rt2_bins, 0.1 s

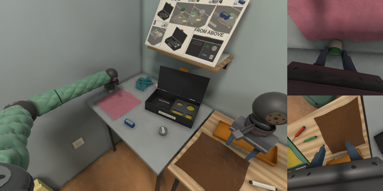R 500 -203 214, 0 0 -100, 58 82 0, 59. L 872 588 32, 32 38 -87, -76 65 0, 39. Base. Head 20 39. Camera 143 31 676, 72 27 -63, 35 -94 0

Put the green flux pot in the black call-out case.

0 128 128 128 128 128 128 118 128 128 128 128 128 128 192 128 128 128 128 128
